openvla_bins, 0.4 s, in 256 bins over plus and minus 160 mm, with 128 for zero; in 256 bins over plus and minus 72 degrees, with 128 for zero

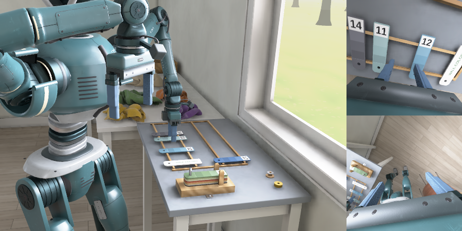R -92 -22 835, -2 94 33, -53 27 -81, 110. L -5 89 1608, -2 94 33, 21 32 -92, 52. Base. Camera 668, 3 -94 -33

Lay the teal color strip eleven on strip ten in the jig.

128 128 128 128 128 128 255 112 126 179 128 128 128 121 128 128 128
